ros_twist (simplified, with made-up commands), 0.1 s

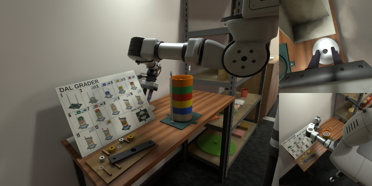R 762 -185 61, 7 44 -90, 99 -14 0, 36. Base. Camera 175 540 407, 63 -72 -30, -77 -63 -9

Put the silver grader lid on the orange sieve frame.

twist: {linear: {x: -0.007, y: 0.001, z: -0.021}, angular: {x: 0.00, y: 0.00, z: 0.00}}
gripper: {position: 0.036}
cmd_vel: {linear: {x: 0.000, y: 0.000}, angular: {z: 0.00}}
